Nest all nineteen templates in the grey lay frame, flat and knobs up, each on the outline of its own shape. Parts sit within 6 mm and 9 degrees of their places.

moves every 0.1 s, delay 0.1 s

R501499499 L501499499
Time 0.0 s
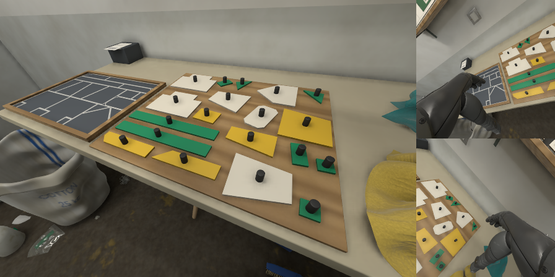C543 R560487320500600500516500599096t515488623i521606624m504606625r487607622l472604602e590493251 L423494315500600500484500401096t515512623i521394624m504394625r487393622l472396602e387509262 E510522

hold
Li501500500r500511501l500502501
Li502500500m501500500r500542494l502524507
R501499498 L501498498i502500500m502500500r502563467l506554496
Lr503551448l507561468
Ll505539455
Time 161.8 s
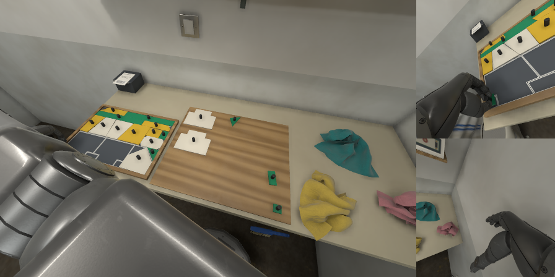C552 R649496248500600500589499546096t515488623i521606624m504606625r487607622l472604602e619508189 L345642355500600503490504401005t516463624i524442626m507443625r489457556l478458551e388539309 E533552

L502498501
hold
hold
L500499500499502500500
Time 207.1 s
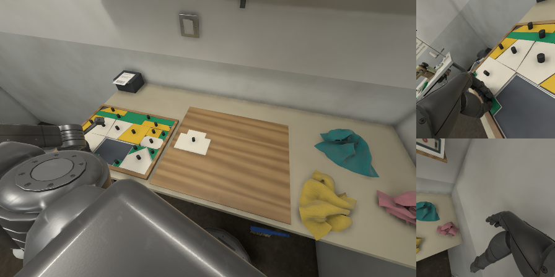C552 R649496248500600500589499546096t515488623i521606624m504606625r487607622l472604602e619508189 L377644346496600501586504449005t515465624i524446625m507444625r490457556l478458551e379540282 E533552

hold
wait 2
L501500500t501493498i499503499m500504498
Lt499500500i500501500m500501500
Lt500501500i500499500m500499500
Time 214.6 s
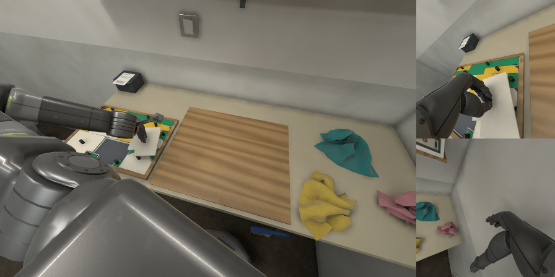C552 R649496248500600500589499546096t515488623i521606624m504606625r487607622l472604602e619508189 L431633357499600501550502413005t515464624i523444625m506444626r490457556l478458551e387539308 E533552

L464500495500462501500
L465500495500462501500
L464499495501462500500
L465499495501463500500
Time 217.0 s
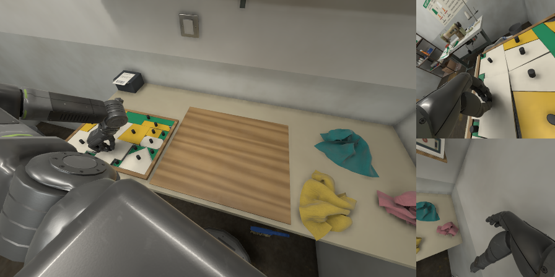C552 R649496248500600500589499546096t515488623i521606624m504606625r487607622l472604602e619508189 L398643352497600498599503512004t514464624i523444625m505444626r490457556l478458551e388544310 E533552

L501503500
L501503499
hold
hold
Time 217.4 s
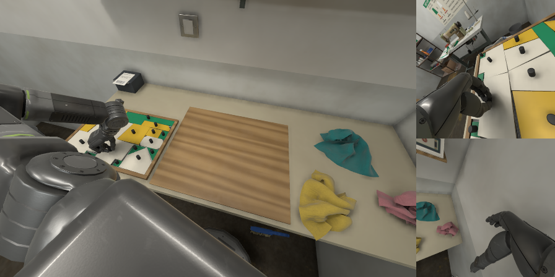C552 R649496248500600501589499546096t515488623i521606624m504606625r487607622l472604602e619508189 L398643352497600499599503512004t514464624i523444625m505444626r490457556l478458551e388544311 E533552

L501499499
L501495499
L500493501499497500500
L500491502500494500500
L501496502500495500500
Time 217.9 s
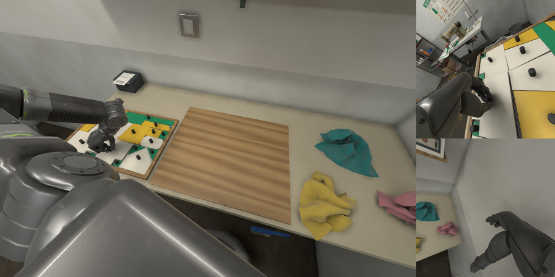C552 R649496248500600500589499546096t515488623i521606624m504606625r487607622l472604602e619508189 L398642352497600498599503514004t514464624i523444625m505444626r490457556l478458551e388544310 E533552

L501501501
L501506500
L501507500
L501506500
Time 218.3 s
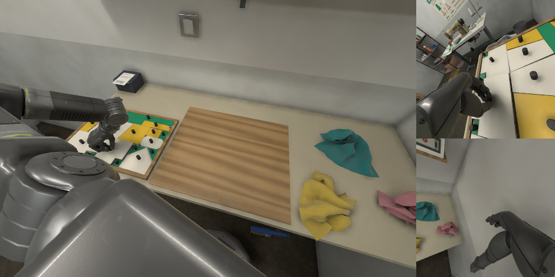C552 R649496248500600500589499546096t515488623i521606624m504606625r487607622l472604602e619508189 L398642352498600498598503517004t514464624i523444625m505444626r490457556l478458551e388545311 E533552

L501504500
hold
Lt501485495
hold
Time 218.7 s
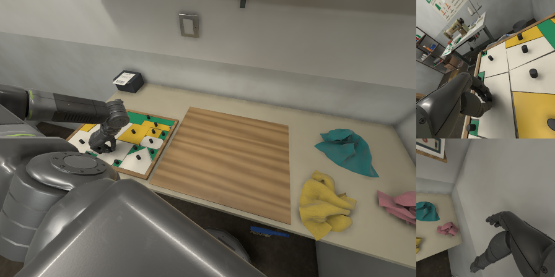C552 R649496248500600500589499546096t515488623i521606624m504606625r487607622l472604602e619508189 L398644352497600498598503517005t514464624i523444625m505444626r490457556l478458551e388545311 E533552

hold
L500500500t501493498i499503499m500504498
L500501500t499500500i500501500m500501500
Lt500501500i500499500m500499500
Lt500501500i500498500m500498500
Lt500501500i500497500m500497500
L501499500t500502500i500497500m500497500
L501494500t501508500i500491500m500491500r500500503l500501501
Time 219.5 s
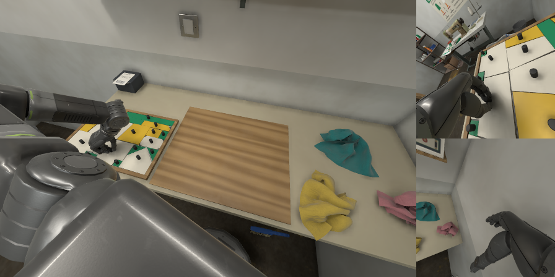C552 R649496248500600500589499546096t515488623i521606624m504606625r487607622l472604602e619508189 L398644352497600498598503517011t514466625i524441625m505440626r490457556l478458551e388545311 E533552

L501487500t501510499r500501504l501502505
L501474501500501500500t501506499r500502507l500501504
L503462500500502500500t500502500m501498500l500501503
L507454499500507500500r500499503l500500502
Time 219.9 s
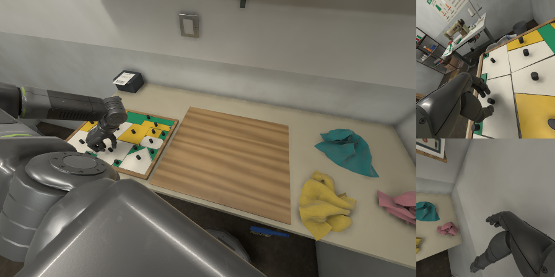C552 R649496248500600500589499546096t515488623i521606624m504606625r487607622l472604602e619508189 L398636351498600498599503516027t515475624i523433625m506433626r490459562l478460555e387541308 E533552

L512452497500512500500r500500502
L516452496500517499500r500500502l501500502
L518452496500519498500r500501503
L518453496500520499500r500501501l500500502e495481472
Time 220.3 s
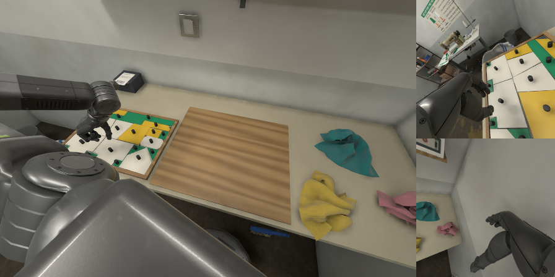C552 R649496248500600500589499546096t515488623i521606624m504606625r487607622l472604602e619508189 L403618350498600499600502497026t515474625i523433625m506433626r490459565l479460558e385532299 E533552

L519454496500520499500r500501501
L519458497501519499500
L517464497500518499500l501501501
L512478498500513499500
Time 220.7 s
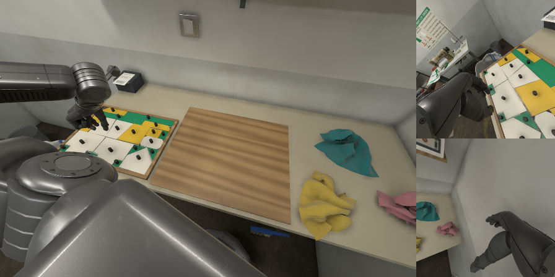C552 R649496248500600501589499546096t515488623i521606624m504606625r487607622l472604602e619508189 L410602349499600500596501472026t515474625i523433625m506433626r490460566l478461559e384526289 E533552

L508489499500508499500
hold
hold
hold
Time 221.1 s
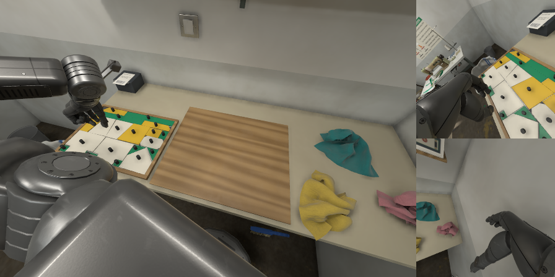C552 R649496248500600500589499546096t515488623i521606624m504606625r487607622l472604602e619508189 L412600348500600500594500465026t515474625i524433625m506433626r490460566l479461560e384525287 E533552

L501500501500500500500
hold
hold
hold
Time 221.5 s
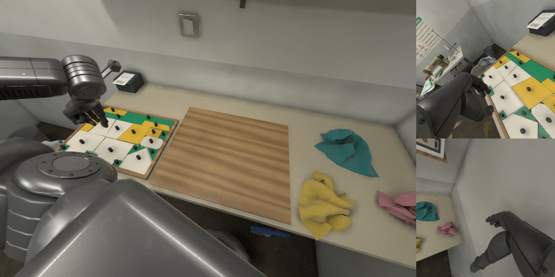C552 R649496248500600501589499546096t515488623i521606624m504606625r487607622l472604602e619508189 L412600348500600500594500465026t515474625i523433625m506433626r490460566l479461560e384525287 E533552

hold
hold
hold
hold
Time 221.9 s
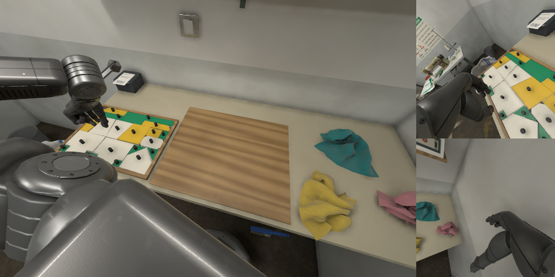C552 R649496248500600501589499546096t515488623i521606624m504606625r487607622l472604602e619508189 L412600348500600500594500465026t515474625i523433625m506433626r490460566l479461560e384525287 E533552

done
